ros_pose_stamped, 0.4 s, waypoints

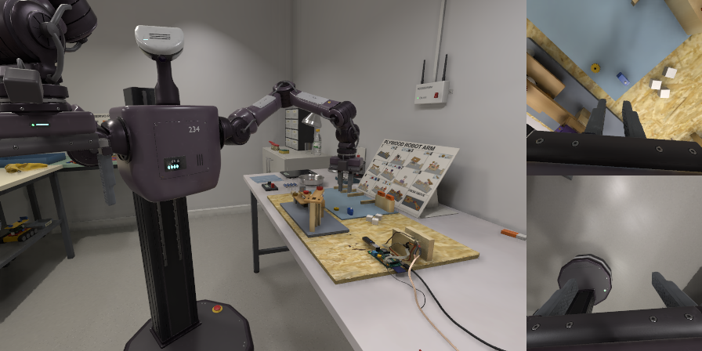R 425 -323 299, 0 0 -100, 0 -100 0, 110. L 362 521 126, 0 0 -100, 98 20 0, 24. Base. Camera 847 -339 410, -72 66 -23, 68 73 -3
right_pose: {position: {x: 0.4251, y: -0.3225, z: 0.2985}, orientation: {x: -1.000, y: 0.000, z: 0.001, w: 0.000}}
right_gripper: {position: 0.1100}
left_pose: {position: {x: 0.3623, y: 0.5214, z: 0.1262}, orientation: {x: 0.634, y: 0.773, z: 0.000, w: 0.001}}
left_gripper: {position: 0.0236}
base: {forward: 0.0000, left: 0.0000, turn_left: 0.000}

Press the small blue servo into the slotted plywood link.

right_pose: {position: {x: 0.4251, y: -0.3226, z: 0.2983}, orientation: {x: -1.000, y: 0.000, z: 0.000, w: 0.001}}
left_pose: {position: {x: 0.3747, y: 0.5441, z: 0.1017}, orientation: {x: 0.302, y: 0.953, z: -0.002, w: 0.000}}
base: {forward: 0.0000, left: -0.0001, turn_left: 0.000}
